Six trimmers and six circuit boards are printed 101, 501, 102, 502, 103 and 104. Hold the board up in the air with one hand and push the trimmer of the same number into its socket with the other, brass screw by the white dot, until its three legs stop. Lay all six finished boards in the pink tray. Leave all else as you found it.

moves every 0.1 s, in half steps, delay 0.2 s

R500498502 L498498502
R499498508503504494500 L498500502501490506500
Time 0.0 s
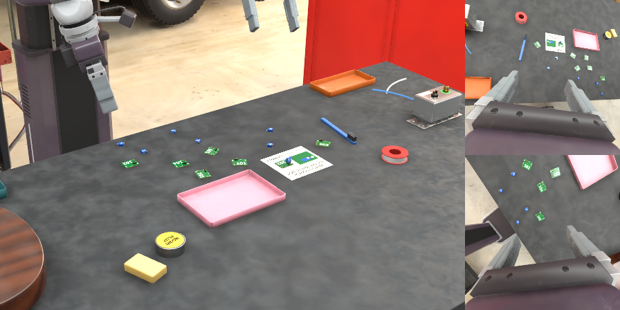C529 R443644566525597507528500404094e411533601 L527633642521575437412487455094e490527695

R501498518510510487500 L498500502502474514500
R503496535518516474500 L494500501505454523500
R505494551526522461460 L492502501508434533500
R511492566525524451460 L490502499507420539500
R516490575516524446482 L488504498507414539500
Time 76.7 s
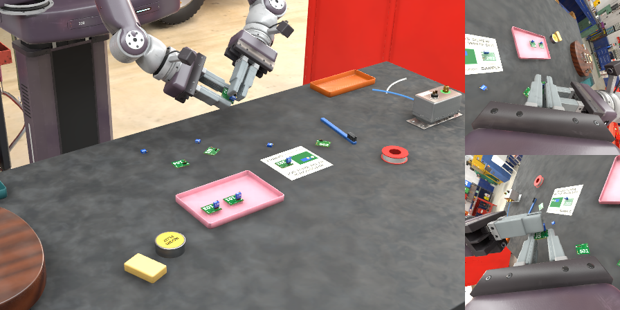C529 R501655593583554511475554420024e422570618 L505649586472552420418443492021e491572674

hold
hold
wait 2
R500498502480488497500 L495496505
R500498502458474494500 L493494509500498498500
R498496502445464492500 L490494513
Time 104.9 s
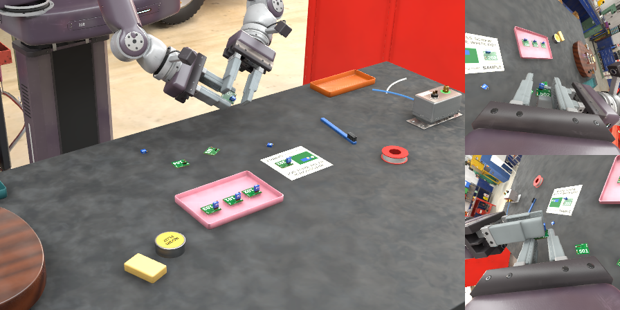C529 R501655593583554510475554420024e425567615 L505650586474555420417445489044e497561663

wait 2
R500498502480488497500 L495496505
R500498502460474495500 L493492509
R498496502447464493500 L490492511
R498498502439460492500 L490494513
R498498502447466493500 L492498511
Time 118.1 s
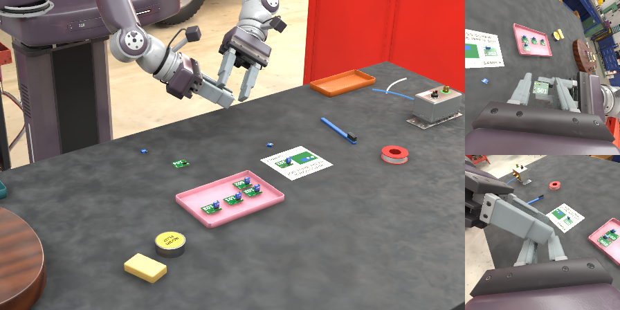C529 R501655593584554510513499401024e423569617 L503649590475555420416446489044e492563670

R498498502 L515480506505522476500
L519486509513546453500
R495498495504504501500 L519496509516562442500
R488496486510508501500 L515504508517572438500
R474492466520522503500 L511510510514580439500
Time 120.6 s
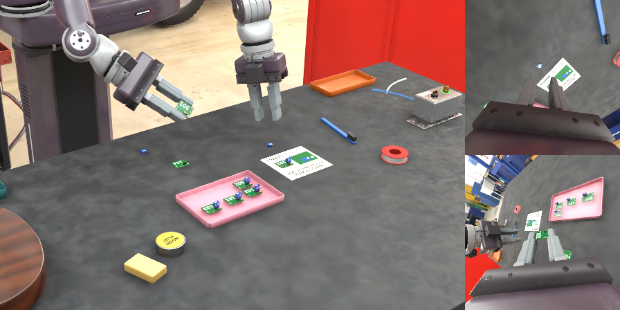C529 R481650565583554489455554429024e412563608 L523666592516598486581479446028e488573653

L508524501518600500500
L508528503514596502500
L506532503512592504500
L504530503508568503500
L502524502504536501500
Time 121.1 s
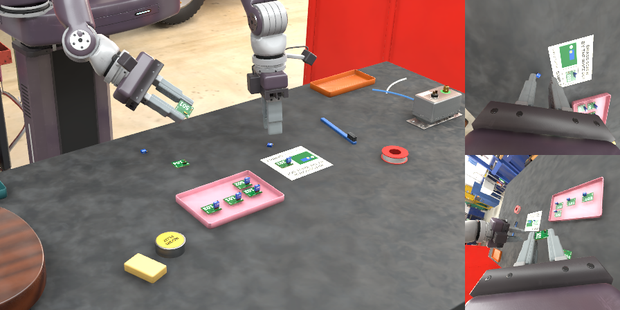C529 R481650565583554489455554429024e412563608 L525673592506600492502492400028e493584650

L500512502
L500504502498502500500
hold
L500498502500500500500
hold
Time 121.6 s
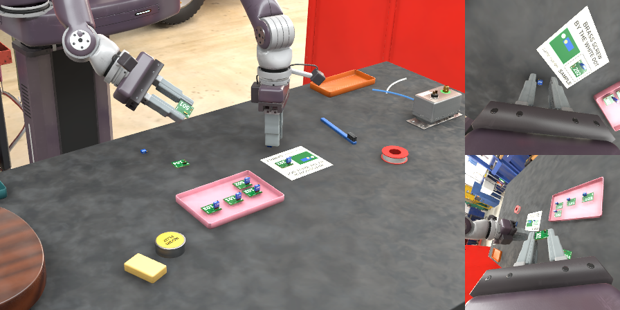C529 R481650565583554489455554429024e412563608 L526678592503600494477495403028e494588649

hold
hold
hold
R499498504 L499496504
R501498504
hold
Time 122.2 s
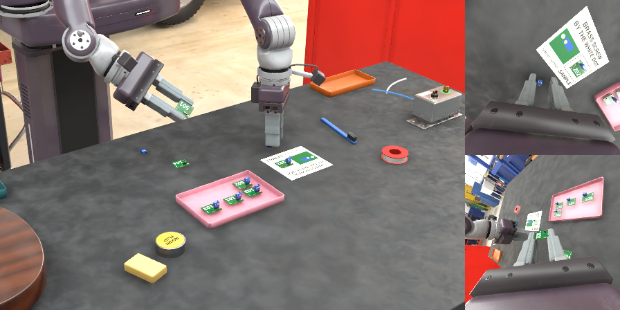C529 R481650565583554489455554429024e412563608 L526677592503600494477495403028e494588649

hold
L499500504
L501506504
L503512505
L503512505
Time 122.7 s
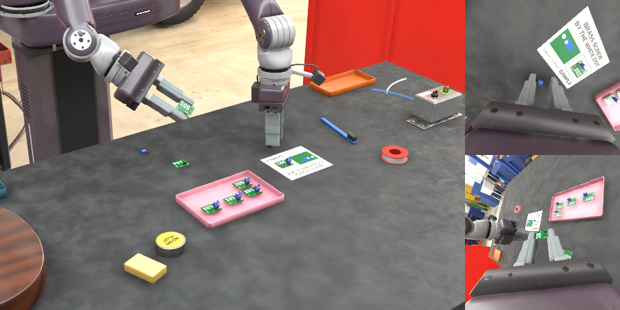C529 R481650565583554489455554429024e412563608 L526678592503600494477495403028e494588649

L501510504
L500504502
L498500502
hold
hold
L498498502
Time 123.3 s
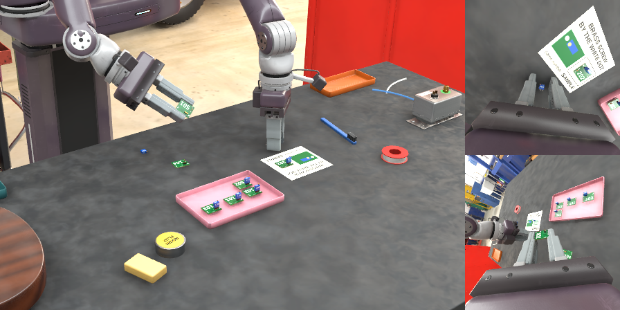C529 R481650565583554489455554429024e412563608 L526680593503600494477495403028e495590649

hold
L500496502
L500496502498498500472
hold
L499498504500500500500
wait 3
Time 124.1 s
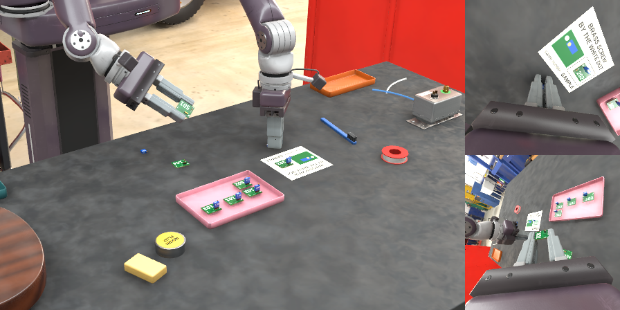C529 R481650565583554489455554429024e412563608 L526680593503600494478495403009e495589649

R504500513498494500500 L500484502
R512502530498490500500 L500466500497496495500
R527506556500486500500 L507438495484482482500
R539512582500482500500 L514414488472476468500
R539514596500480500500 L512412486466498457500
R539516600502480500500 L505420480463528448500
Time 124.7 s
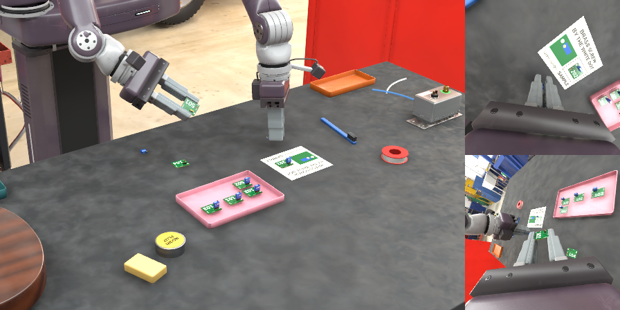C529 R486651573584554495461554425024e416563611 L528670591514598486486488402009e491575653

R546514579502482500500 L487434476462558454500
R552508550500484500500 L467448473464582465500
R543504524500488500500 L455458474462588481500
R527502506 L444462478458588498500
R512498498 L431470488458582512500
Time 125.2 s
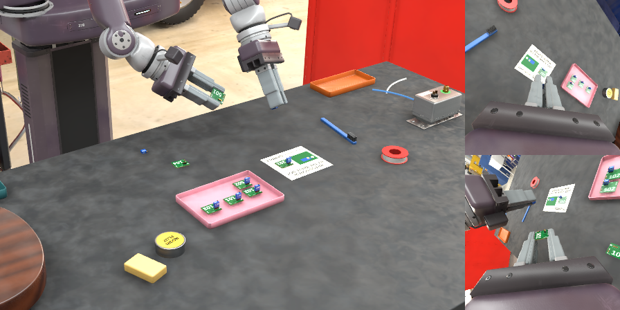C529 R498655593583555510474554420024e424566615 L525652585529575440437468429009e485561665

L421482501458572525500
L438492510468550524500
R498498502 L470500512484524514500
L489504509
hold
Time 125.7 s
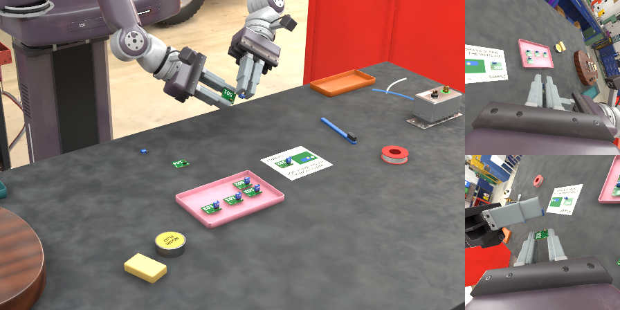C529 R501655593583554511475554420024e425567615 L508646584476550417418444491009e496564667

hold
hold
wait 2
L500500500
hold
L500498500
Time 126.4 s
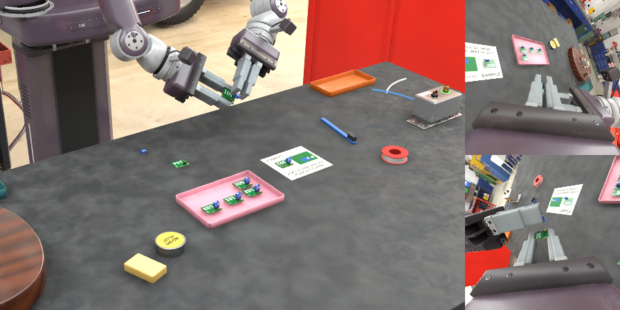C529 R501655593583554511475554420024e425567615 L507647584474548416418443492009e496565666

hold
hold
L495502507500502500500
L492506513
L492504511
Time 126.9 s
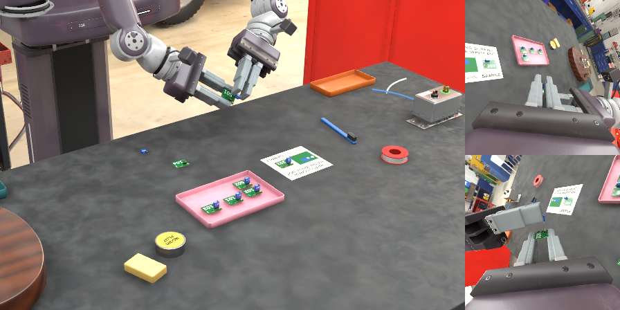C529 R501655593583554511475554420024e425567615 L507648585474548417418443493009e496565666

L493500505
L497500504
L501502504
L497500504
L494498503
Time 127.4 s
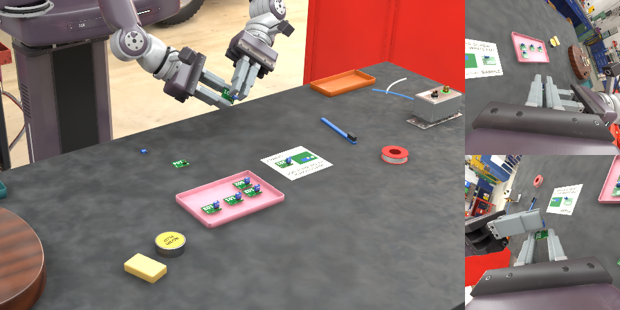C529 R501655593583554511475554420024e425567615 L506649586473548417418443493009e497565667

L495498503
L497504506
L495510509502498498500
R500496500498500498500 L490516515505496497500
L490516515502502502500
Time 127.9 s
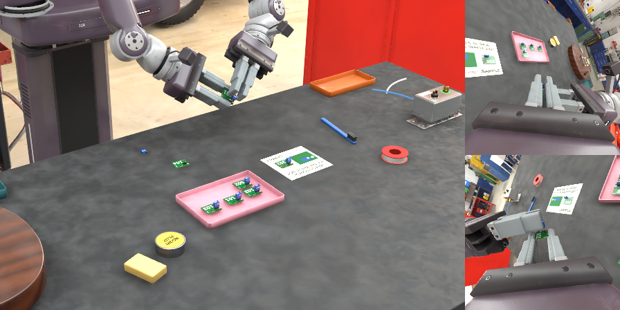C529 R501656593583555511475554420024e425567615 L506649587474548416418444492009e496565667

L492512511497510508500
L495510507499506504500
L495510507504498499500
L493508507506498497500
hold
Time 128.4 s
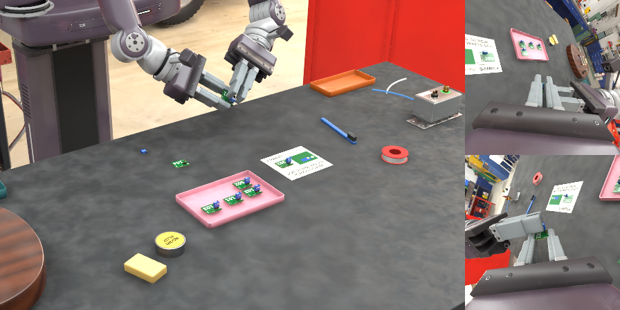C529 R501657594583555512475554420024e425567615 L505651588473546416419442494009e497567667

hold
hold
L500498500
L503490496
L501490496
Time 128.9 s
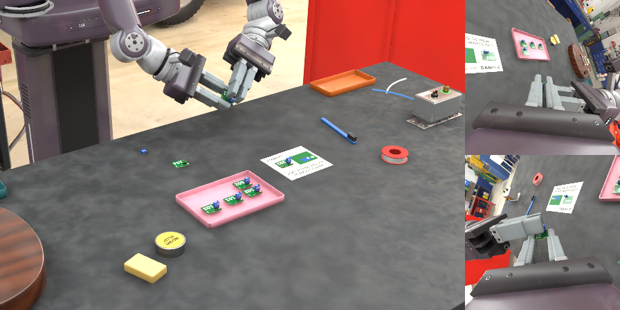C529 R501656593583555511475554420024e425567615 L505650587473548416418443493009e496566667

hold
hold
hold
L498500502498498500535
hold
L498500502
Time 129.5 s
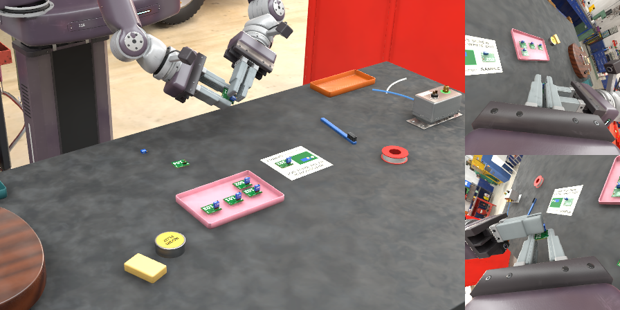C529 R501655593583554511475554420024e425567615 L505650587473548417418443493030e496565667

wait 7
L497498504
hold
hold
R500498500480488497500 L495496505502502498500
R500498500460474495500 L493494509504502499500
R498498502447466493500 L490494511505500497500
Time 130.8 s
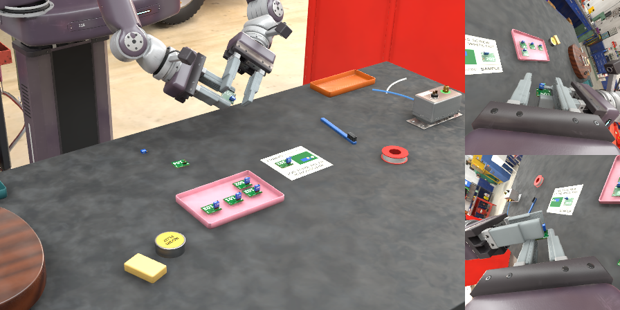C529 R501655593583554511477552418024e425567615 L505650587474548417418443493044e496565667

R498498502439462492500 L490496511506500497500
R498498502447466493500 L493498509506500499500
R498498502460474495500 L495500505504500499500
R500498502478486497500
L500498502500500500460
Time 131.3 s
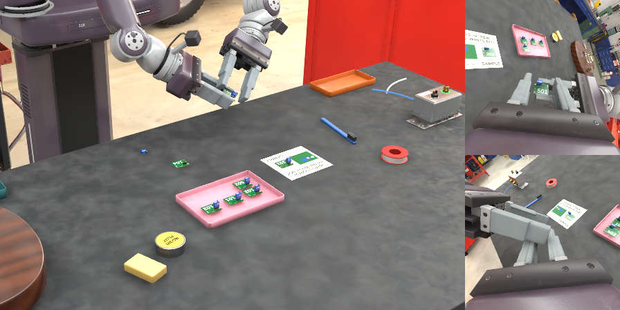C529 R501655593584554511508507401024e423569617 L503649590474553419417445490044e494562668

L500498502500500500460
R498498502500500500500 L498498502500500500461
hold
R498498502498500500520
hold
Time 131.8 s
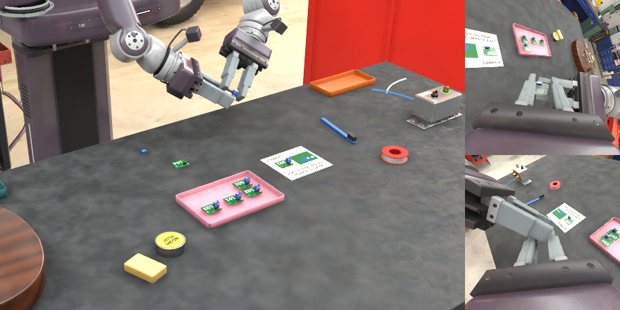C529 R501655593584554511512500401024e423569617 L503649590474554420417445490029e494562668

R500498502500500500500
hold
L500496502
L504490503
L510482503
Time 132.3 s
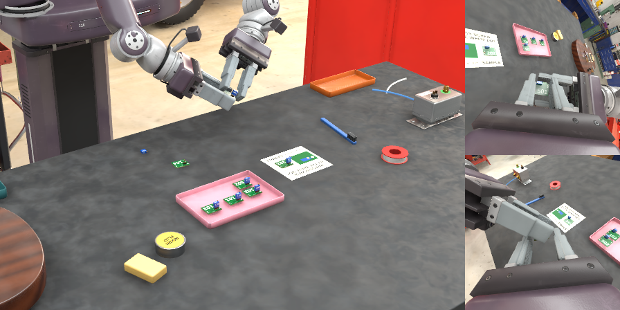C529 R501655593584554510512500401044e423569617 L503649590474554420417445490029e494562668

R498498502 L514476504
R496498499 L516474504
R489496490500502500500 L514476504
R477492477500508500500 L510478501
R455486449500516502500 L503492490502496500500
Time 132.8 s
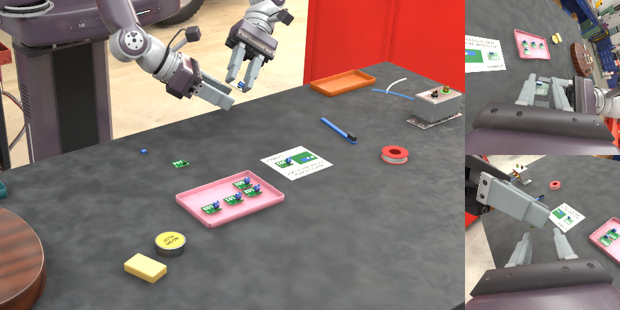C529 R500655592584554510512500401044e423569617 L507644590474554420417445490029e495558670

R432482424500522502500 L498506473504490503500
R418480408500526502500 L490522444508482501500
R413478399500528500500 L487534417513474496500
R411476397500530500500 L485544403519470480500
R413478399500530500500 L486550397525470465500
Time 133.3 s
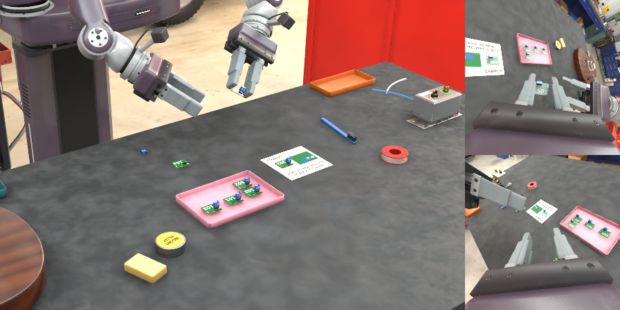C529 R482650571583555492491500400044e411564612 L506647578484559421420446476029e491562663

R421480412498526500500 L486550397525472451500
R435482428498522500500 L485546401520474444500
R458486452500516500500 L482544409511476449500
R479492477500508500500 L483542417504478458500
R493496493498504500500 L488544438498482471500
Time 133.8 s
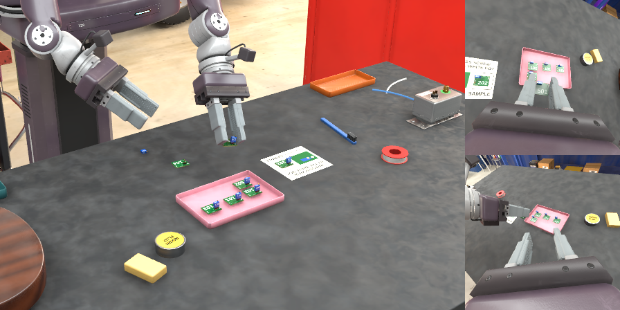C529 R463646549580554475469501405044e402562607 L502662550529570435415488449029e473582644

L491548462497488481500
L494538483
L498524498
L500510502
L499502504
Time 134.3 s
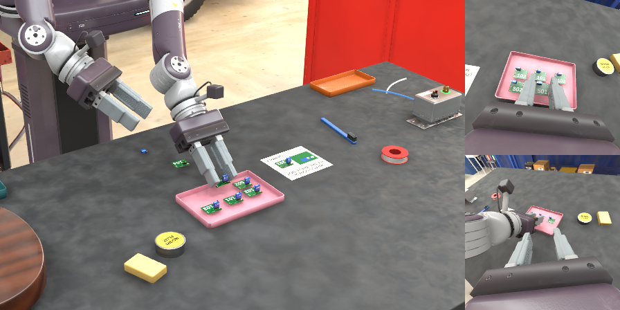C529 R462646548580554473468500405044e401562607 L500673540545565438419500441029e466607639

hold
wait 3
L501496506
hold
hold
hold
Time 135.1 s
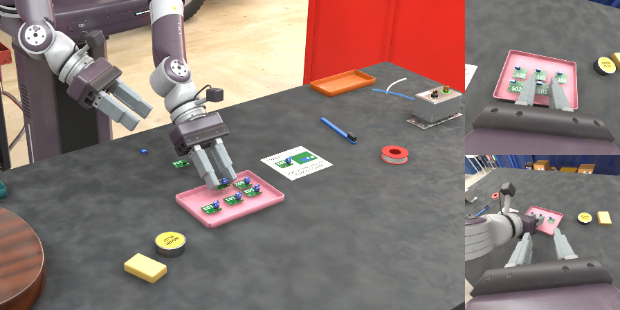C529 R462646548580554473468500405044e401562607 L500673540545565438419500441029e466607639

L501508504498502498500
L504518503
L502516502
R502496502 L499510504
hold
hold
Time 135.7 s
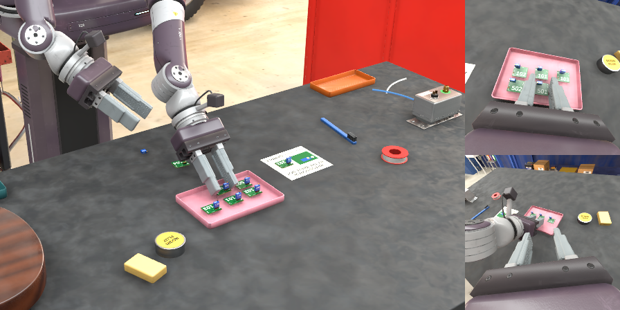C529 R462646548580554473468500405044e401562607 L500677540545564438419500442029e466611639

hold
L501498504500502500510
L501498504500502500507
hold
hold
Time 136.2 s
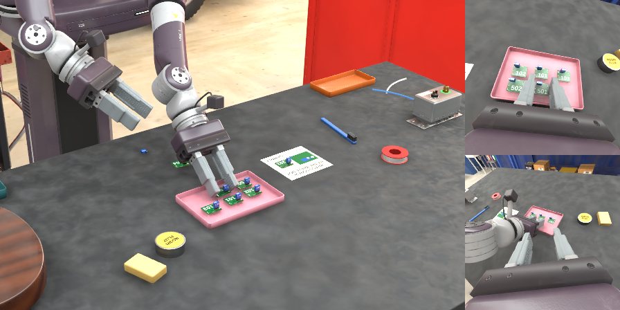C529 R462645548580554473468500405044e401562607 L500677540545564437418500442038e466611639

R499498504
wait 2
L499488504
L499476504
L499468504
L498466512502498498500
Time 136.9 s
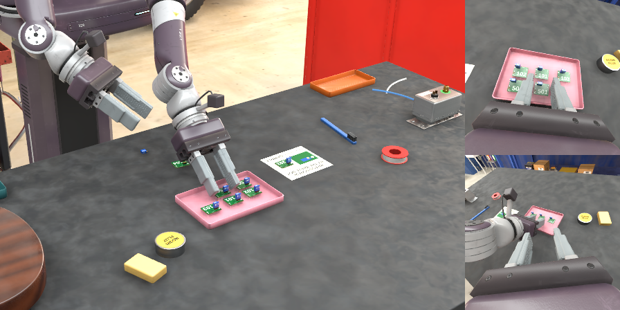C529 R462645548580554473468500405044e401562607 L500675540545564437418500442036e466608639

L490464531505496491500
L478468554508496485500
L462478571508500485500
L448494582507504491510
L438504580502508500500
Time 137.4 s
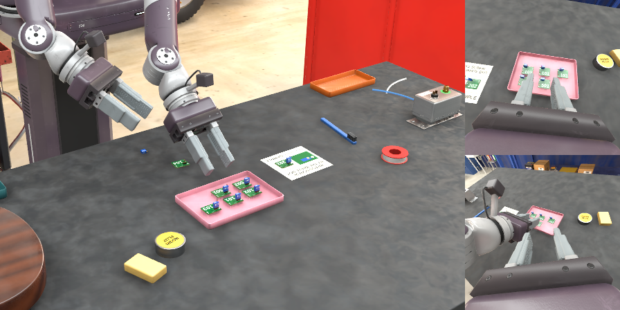C529 R462645548580554473468500405044e401562607 L495667550551562440419510442036e462594644

L438508572497510510500
L445522561494508515500
L455534548494506515500
L474532531495504509500
L490522513
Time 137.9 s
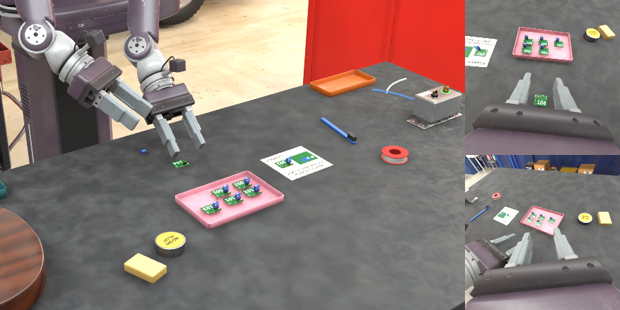C529 R462645548580554473468500405044e401562607 L480672568541563435415502448046e456588657

L497510504
L500502502
hold
hold
hold
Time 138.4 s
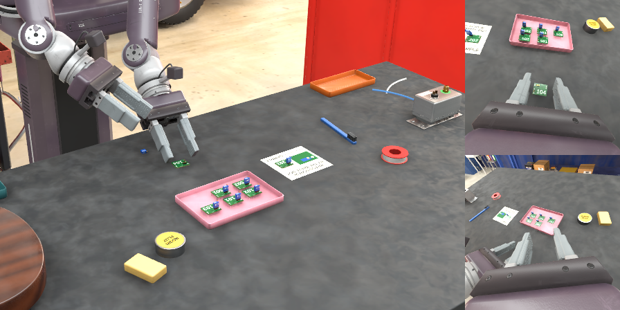C529 R462645548580554473468500405044e401562607 L479675569540563434414500449046e456591658

hold
hold
L500498500
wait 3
L499504506500502500500
L501512508
L501512506
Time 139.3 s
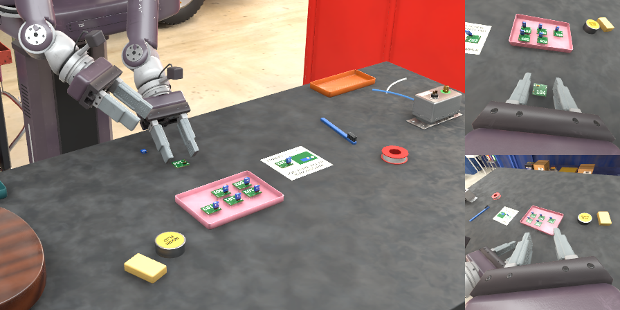C529 R462645548580554473468500405044e401562607 L479675569540563434414500449046e456591658

L500508502
L500504502
hold
hold
L500496502500502500460
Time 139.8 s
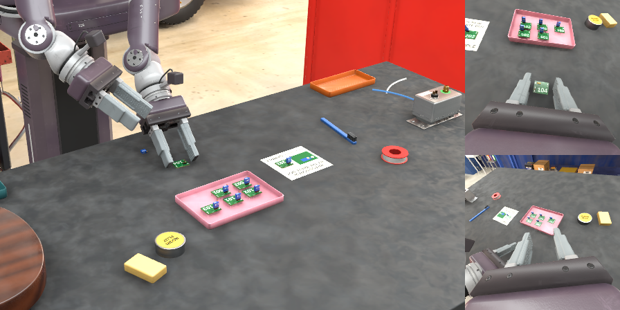C529 R462645548580554473468500405044e401562607 L479678569539563433414500449046e456593658

L500498502500502500460
L501498504500500500469
hold
hold
L500498502
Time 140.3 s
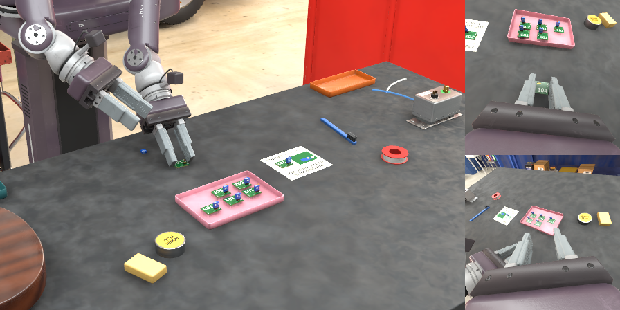C529 R462645548580554473468500405044e401562607 L479678569539563433414501450029e456593658

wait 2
L501484504500500502500
R501498504 L505466507501502504500
R510500516500496500500 L522442519508512515500
R522504531500492500500 L542420532512522528500
R542512560500484500500 L562416547511528536500
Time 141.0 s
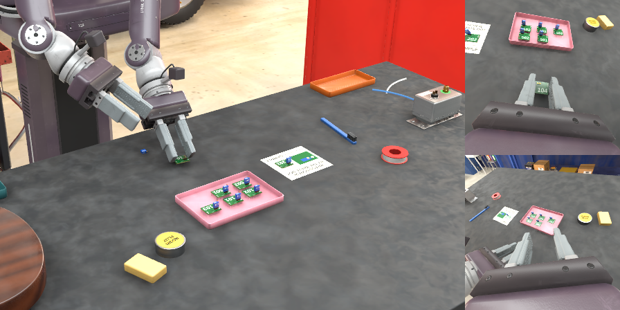C529 R462646549580554473468500405044e402562607 L480673570536565433412499452029e459585661

R562518589500476500500 L577418557504530541500
R575520603500470500500 L581422560492526541500e577460559
R577524612502468500500 L575430559482522542500
R579524614502466500500 L554454548474518541500
R578522610500468500500 L531478537471514536500
